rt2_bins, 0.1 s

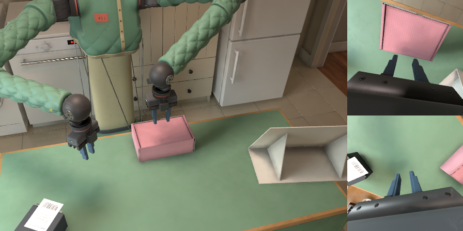R 902 -216 177, 2 3 -100, -71 71 1, 24. L 811 77 190, 0 0 -100, 0 100 0, 40. Base. Camera 1786 -203 1092, -72 24 -66, 30 95 3

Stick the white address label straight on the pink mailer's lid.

0 137 110 124 107 104 135 199 128 128 128 128 128 128 161 128 128 128
